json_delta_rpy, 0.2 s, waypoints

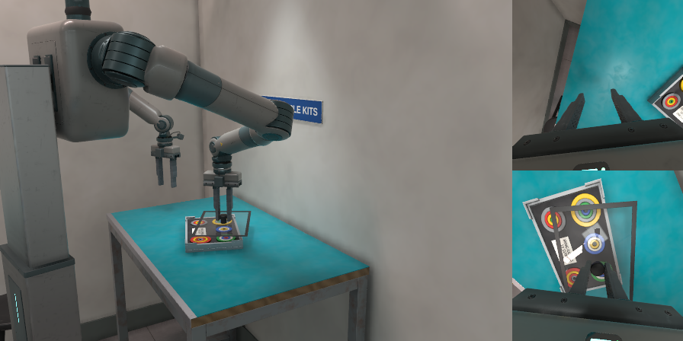R 510 -12 89, 0 -1 -100, 56 -83 1, 31. L 541 421 128, 0 0 -100, 26 -97 0, 64. Camera -435 -1243 612, 65 73 -22, 74 -67 -1

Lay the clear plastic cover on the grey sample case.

{"right": {"position": {"x": -7.8, "y": 63.2, "z": -20.0}, "rotation": {"roll": 0.2, "pitch": -0.2, "yaw": 10.5}, "grip": 0.15}, "left": {"position": {"x": 0.0, "y": -0.1, "z": 0.1}, "rotation": {"roll": 0.2, "pitch": -0.2, "yaw": 0.0}}}
